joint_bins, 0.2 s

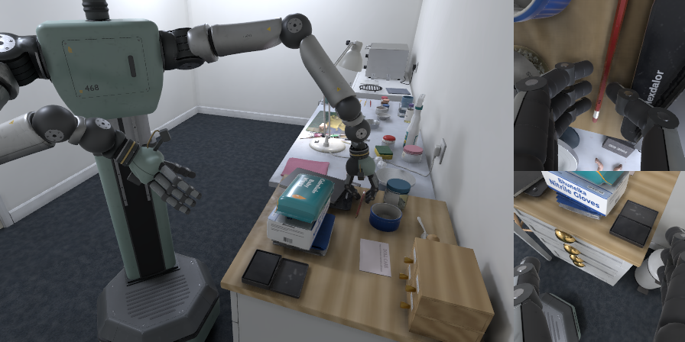R joints 56 28 -62 118 -56 -24 166, 477 120 208, 24 75 -62, 97 -25 7, 126, tips 0 -75 145, 23 74 147, 0 74 147, -23 74 147. L joints -62 121 1 74 -23 17 158, 477 694 24, 15 15 -98, -68 -70 -21, 14, tips 0 16 145, 23 -15 147, 0 -16 147, -23 -15 147. Torso joints 774. Camera 1146 -8 611, -80 37 -48, 42 91 0

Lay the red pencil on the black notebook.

128 128 128 128 128 128 128 255 128 128 128 128 128 128 128 128 128 128 128 128 126 128 129 127 129 128 128 33 128 129 128 128 128 128 128 128 128 128 128 128 128
